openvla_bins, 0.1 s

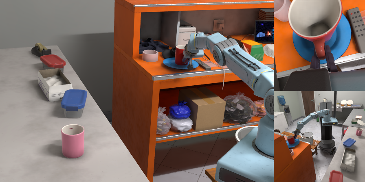R 261 -171 2078, -21 40 89, 96 -7 26, 14. Base. Camera 1601, 5 -92 -39

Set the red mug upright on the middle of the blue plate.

127 129 129 128 128 128 0 128 128 128
